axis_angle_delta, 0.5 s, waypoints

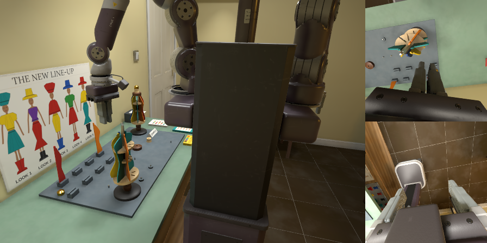R 303 -279 350, 0 0 -100, 0 -100 0, 94. L -87 438 353, 0 0 -100, -95 33 0, 10. Base. Camera -712 -6 621, 90 24 -35, 26 -96 2

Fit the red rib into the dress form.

right position: 0.0 0.0 0.0; rotation: -0.71 0.70 0.04 0.1
left position: 0.2 10.6 -0.7; rotation: 0.00 0.01 1.00 36.0; gripper: 3.2
